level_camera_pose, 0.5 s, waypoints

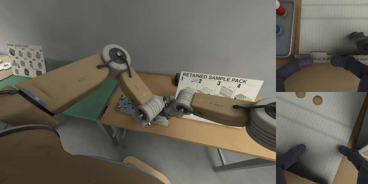R 163 554 334, -2 91 42, 100 -1 8, 62, tips 0 -39 145, 0 40 147. L 46 551 308, 11 88 47, 97 0 -24, 29, tips 0 23 130, 0 -23 131. Base. Camera 572, 0 71 70, 100 0 0
R541639334498591542600499508062t500500500i500500500 L512638327511588547597500476029t500500500i500500500 B500500500

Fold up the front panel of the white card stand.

R541641333497591541600500508062t500498501i500498501 L513644331513582556597500477032t500503503i500499500
